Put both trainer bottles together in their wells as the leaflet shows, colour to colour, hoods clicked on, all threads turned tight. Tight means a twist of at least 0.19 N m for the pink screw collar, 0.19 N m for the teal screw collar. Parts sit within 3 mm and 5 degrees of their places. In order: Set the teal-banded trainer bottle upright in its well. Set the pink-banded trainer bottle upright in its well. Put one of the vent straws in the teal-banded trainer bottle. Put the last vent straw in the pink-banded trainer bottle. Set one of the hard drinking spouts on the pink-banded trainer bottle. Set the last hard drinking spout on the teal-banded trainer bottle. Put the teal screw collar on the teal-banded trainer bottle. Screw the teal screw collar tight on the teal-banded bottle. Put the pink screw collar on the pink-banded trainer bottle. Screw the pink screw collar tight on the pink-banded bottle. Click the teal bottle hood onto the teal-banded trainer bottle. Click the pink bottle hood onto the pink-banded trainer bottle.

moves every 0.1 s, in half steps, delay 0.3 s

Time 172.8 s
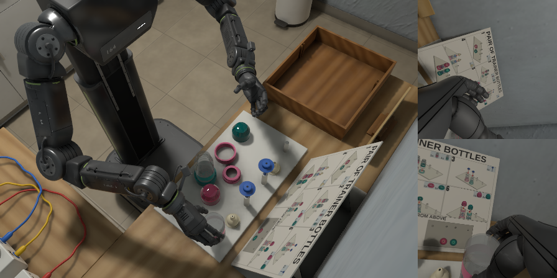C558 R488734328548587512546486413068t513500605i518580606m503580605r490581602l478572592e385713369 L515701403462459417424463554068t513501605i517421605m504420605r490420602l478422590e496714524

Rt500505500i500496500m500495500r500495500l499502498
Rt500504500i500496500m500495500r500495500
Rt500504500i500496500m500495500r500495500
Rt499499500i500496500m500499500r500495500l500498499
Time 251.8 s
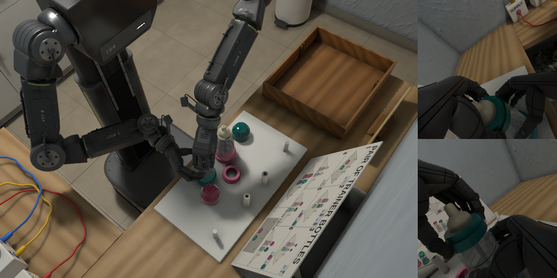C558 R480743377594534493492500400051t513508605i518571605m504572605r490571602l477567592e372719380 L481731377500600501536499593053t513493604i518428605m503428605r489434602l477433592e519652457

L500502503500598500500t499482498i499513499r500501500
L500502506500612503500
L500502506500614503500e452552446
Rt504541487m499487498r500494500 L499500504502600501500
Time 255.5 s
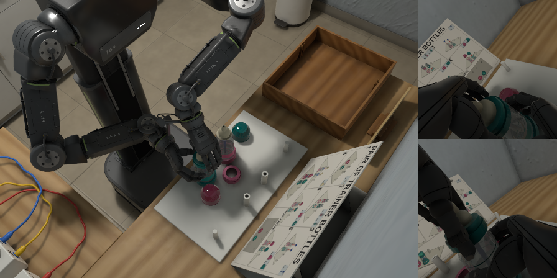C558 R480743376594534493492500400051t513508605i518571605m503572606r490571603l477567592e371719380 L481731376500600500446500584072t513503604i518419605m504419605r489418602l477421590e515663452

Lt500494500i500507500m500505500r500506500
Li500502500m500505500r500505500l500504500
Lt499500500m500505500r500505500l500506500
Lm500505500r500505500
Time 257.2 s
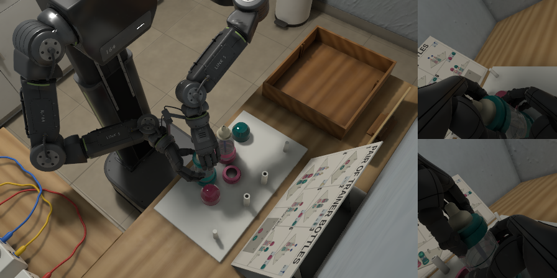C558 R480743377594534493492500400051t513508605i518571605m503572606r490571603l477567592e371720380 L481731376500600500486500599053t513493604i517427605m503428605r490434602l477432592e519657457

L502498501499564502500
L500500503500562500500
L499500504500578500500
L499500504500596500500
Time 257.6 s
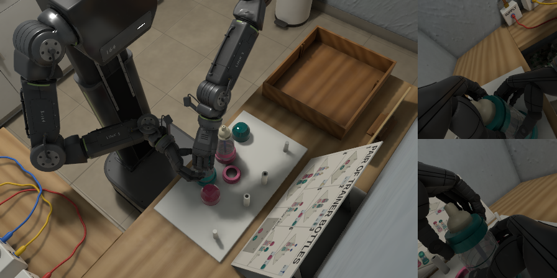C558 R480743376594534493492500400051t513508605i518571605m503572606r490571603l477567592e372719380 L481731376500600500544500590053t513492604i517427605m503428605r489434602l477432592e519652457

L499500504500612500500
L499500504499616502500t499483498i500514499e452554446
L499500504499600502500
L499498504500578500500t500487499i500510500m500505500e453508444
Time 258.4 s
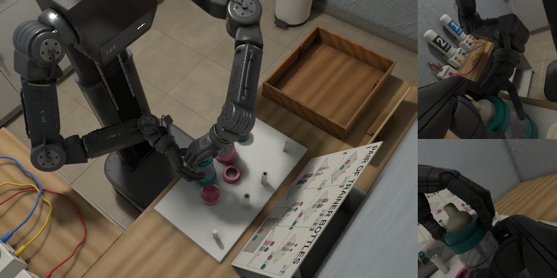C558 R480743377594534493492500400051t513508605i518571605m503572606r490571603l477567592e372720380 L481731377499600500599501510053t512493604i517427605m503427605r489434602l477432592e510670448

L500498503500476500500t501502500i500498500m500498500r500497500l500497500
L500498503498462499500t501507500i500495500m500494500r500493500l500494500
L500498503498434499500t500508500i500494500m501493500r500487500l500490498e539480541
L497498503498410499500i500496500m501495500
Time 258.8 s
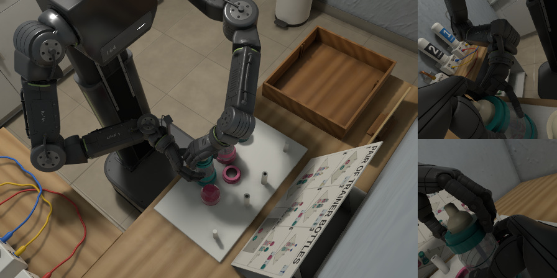C558 R480743377594534493492500400051t513508605i518571605m503572606r490571603l477567592e371720380 L481731377499600500599500512057t513495604i517424605m503425605r489432602l477430592e511670448

L499498502498392499500l500494498
L497498503499390502500e526410522
L497496503497404503500l500498499e506402500
L497496503497422503500e493416489
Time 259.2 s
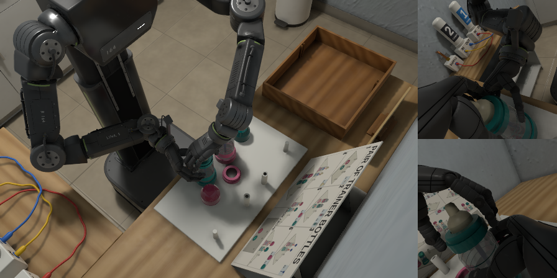C558 R480743376594534493492500400051t513508605i518571605m503572606r490571603l477567592e371719380 L481732377502600501582498557071t513503604i517419605m504419605r489419602l476420590e518664456

L496496502499436502500e492454491
L495498503500440503500t500499500e505504507
Re503500503 L497500503500424503500e513550516
L500500500499404502500
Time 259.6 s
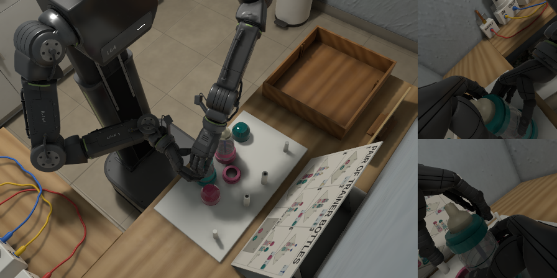C558 R480743376594534493492500400051t513508605i518571605m503572606r490571603l477567592e371720380 L481731377501600500544499590072t513503604i517419605m504419605r489419602l477420590e518650456

L503496497496390499500
L501494496496386499500e480552475
L500496497497400497500
L498498499498422499500e472516462
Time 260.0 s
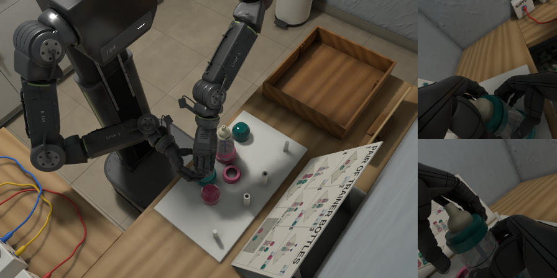C558 R480743377594534493492500400051t513508605i518571605m503572606r490571603l477567592e371720380 L481732377499600502504498600071t513502604i517419605m504419605r489419602l477420590e519659458

L502500501498452499500
hold
hold
Lt500496500i500503500m500503500r500503500l500503501
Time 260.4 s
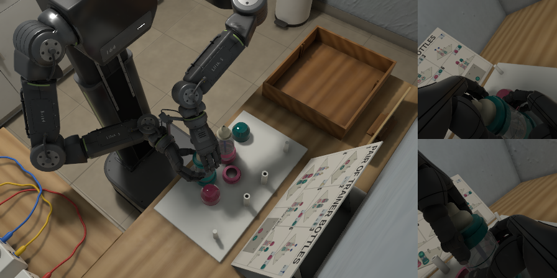C558 R480743376594534493492500400051t513508605i518571605m503572606r490571603l477567592e371720380 L481731376499600500448500586071t513502604i517419605m504419605r489419602l477420590e515663452

Lt500494500i500505500m500505500r500506500l500505502
Li500505500l500505502
Lt499495500i500505500m500505500r500506500l500505501
Lt499495500i500506500m500505500r500505500l500504500
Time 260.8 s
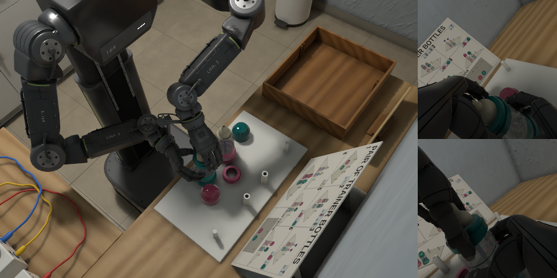C558 R480743377594534493492500400051t513508605i518571605m503572606r490571603l477567592e371720380 L481731376500600499445500584067t513500604i517420605m504420605r489420602l477422591e515663452

Lt500495500m500505500r500505500l500504500
Lt500499500i501505500m500505500r500505500l500503499
L499498502i501500500m500505500r500505500l500504500
Lt500496500i500502500m500501500l500501500
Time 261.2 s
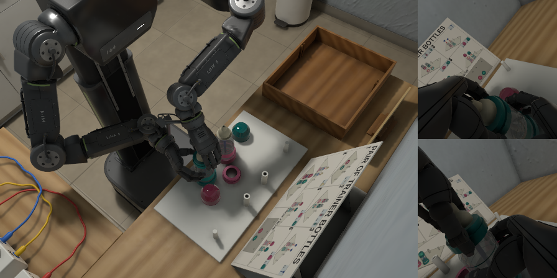C558 R480743376594534493492500400051t513508605i518571605m503572606r490571603l477567592e371720380 L481731376500600499446500584056t513495604i517427605m504427605r489427602l477429592e515663452

Lt500487500i500505500m500501500
Lt501480499i499509500m500502500
Lt501479498i500510500m500504499
L500498503500504500500i500511500m500506499r500501500l500501500
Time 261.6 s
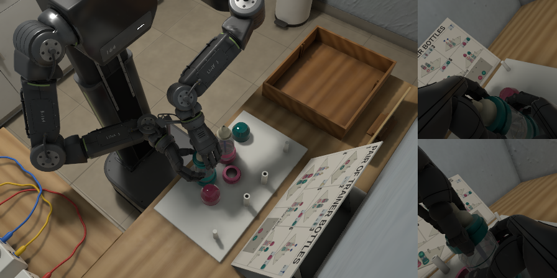C558 R480743376594534493492500400051t513508605i518571605m503572606r490571603l477567592e371720380 L481731376500600500446500584054t513495604i518428605m504428605r489433602l477432592e515663452

L500500503500520500500i500512499
Rt501541486r500494500 L500500503500544500500e517480520
L499500504501578498500t501482498
L499500504501604498500
L499500504500610500500e519450521
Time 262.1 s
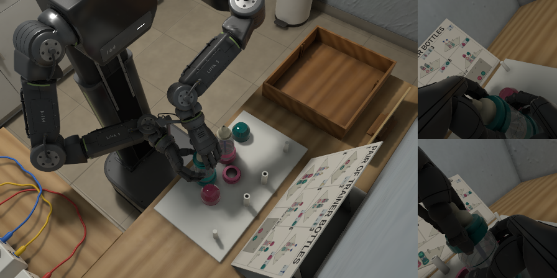C558 R480743376594534493492500400051t513508605i518571605m503572606r490571603l477567592e371720380 L481731376500600500454500589052t513493605i518428605m504428605r489433602l477432592e516662453

L499500504500604503500
L500500503500594503500e492442491
L502500501499580502500e498486499
L502500501497572500500
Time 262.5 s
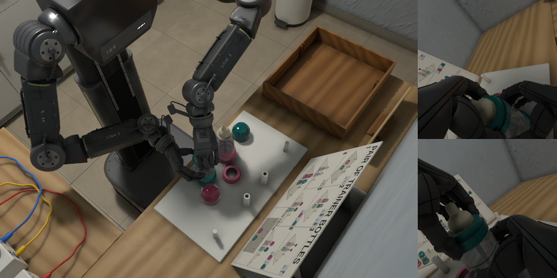C558 R480743377594534493492500400051t512508604i518571605m503572606r490571603l477567592e371719380 L481732377501600501505499600052t513492605i518427605m503428605r489434602l477432592e519654457

L500500503498566499500
L499500504500566500500
L499500504500566500500
L497500503499560502500
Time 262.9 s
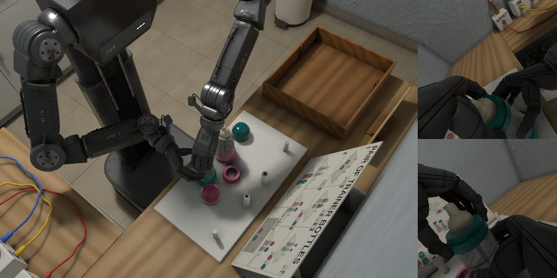C558 R480743377594534493492500400051t512508604i518571605m503572606r490571603l477567592e371719380 L481732376500600500550500586052t514492605i518427605m503428605r489434602l477432592e520655457

L497500503499542502500
hold
hold
hold
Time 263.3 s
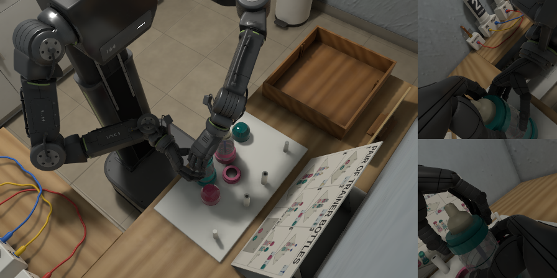C558 R480743377594534493492500400051t512508604i518571605m503572606r490571603l477567592e371719380 L481732377500600500578500563052t513492605i518427605m503428605r489434602l477432592e518666457

hold
L499498504501482498500
L498498506501464498500
Rt504541487r500494499 L499498507500452500500e514454512
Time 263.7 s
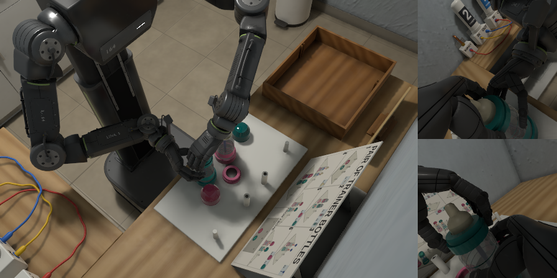C558 R480743377594534493492500400051t512508604i518571605m503572606r490571603l477567592e371719380 L481732377499600500581501558052t513492605i518427605m503428605r489434602l477432592e518666457

L498498509499452502500
L499500507499476502500
L499500504500506500500
L500500503501536498500t505483498i499513499m501508499r500503500
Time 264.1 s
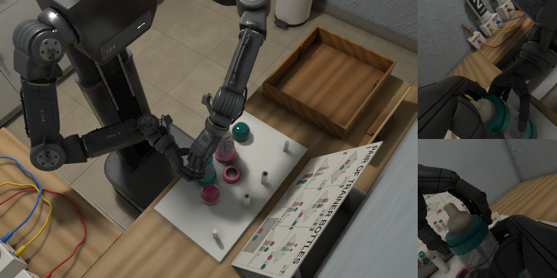C558 R480743377594534493492500400051t512508604i518571605m504572606r490571602l477567592e371719380 L481732377500600500564500577052t510492604i518427605m503427605r489433602l477432592e520660458

L500500503501554498500
L500500503500556500500
L499500504500548500500t499483498r500499500
L499500504500530500500t494483498m501506499
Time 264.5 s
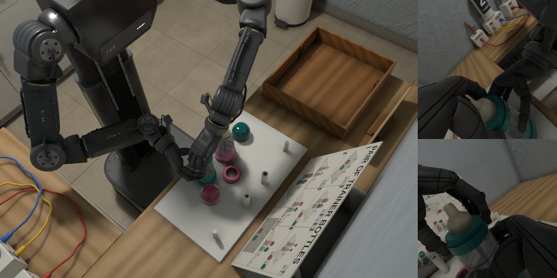C558 R480743377594534492492500400051t512508604i518571605m504571606r490570602l477567592e371720380 L481732377500600500574500567052t515492605i517426605m503428605r489435602l477432592e519663458

hold
Lt489483498m502506499r500501500
Lt488483498
Lt487483498i503514500
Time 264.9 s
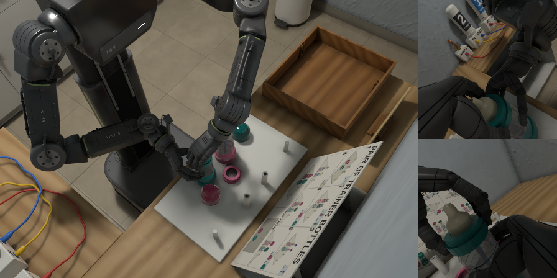C558 R480743377594534491491500400051t513507604i518570605m504571605r490570602l477567592e371720381 L481732377500600500586500551051t520491605i515426605m502429605r489434602l477432592e517668456

Lt486483497m503506499
hold
L499500507500502500500
L499500507500500500500
Lt492488499i502511500m502505500r500499500
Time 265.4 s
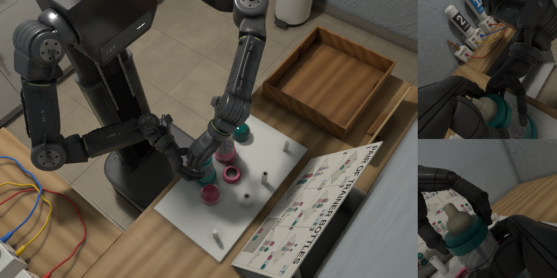C558 R480743377593534491490499400051t513507604i518570605m503571605r490570602l477567592e372720381 L481732377500600500586500551052t517491605i515426605m502428605r489435602l477432592e517668456

Lt497496500i501504500m501502500r500499500
Lt501501500i500499500m500499500l500499500
Lt501501500i500499500r500499500l500498500
Lt501502500i499498500m500499500r500499500l500497500
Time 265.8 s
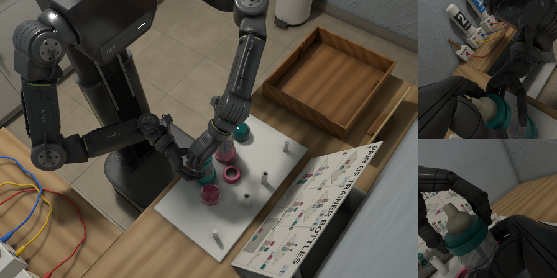C558 R480743377594534491490499400051t513507604i518570605m503571605r490570602l477567592e372720381 L481731377500600500585500553053t516492605i515425605m502428605r489435602l477432592e518667457

Lt501502500i500498500m500498500r500498500l500497500
Lt500507500i500495500m500495500r500493500l500493499
L499500502500500500500t498509500i501493500m501491500r501486500l500489497
Lt497508500i502495500m501494500r501484499
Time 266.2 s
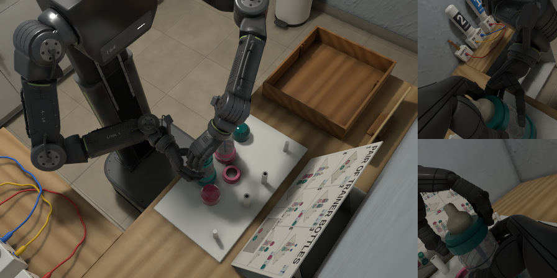C558 R480743376594534492492500400051t513507604i518570605m503571605r490570602l477567592e371720380 L481732377500600500586500552057t517494605i515424605m502425605r489433602l477430592e518668457

Lt497504500i502499501r501491500l500494498
Rt502533492i499482497m500491498r500496500 L500498503r500497500
Rt500512499i500494500m500497500r500499500 Li501501500
Rt500499500i500501500m500501500r500501500l500501500 Lt499500500
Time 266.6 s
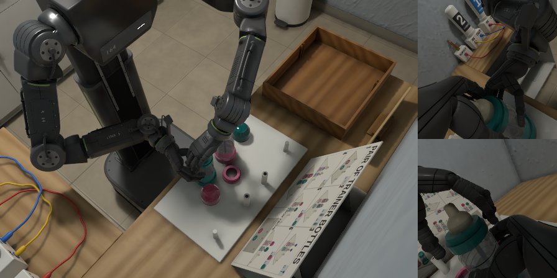C558 R480743376594534492492500400051t513507604i518571605m503571606r490570602l477567592e371720380 L481732377500600500586500552073t515503605i516417605m503418605r490418602l477419589e518668456

Rt500499500i500501500m500501500r500501500l500502500
Rt500498500i500502500m500502500r500502500l500503500
Rt500499500i500502500m500502500r500503500l500503500
Rt500495499i500505500m500505500r500506500l500506500
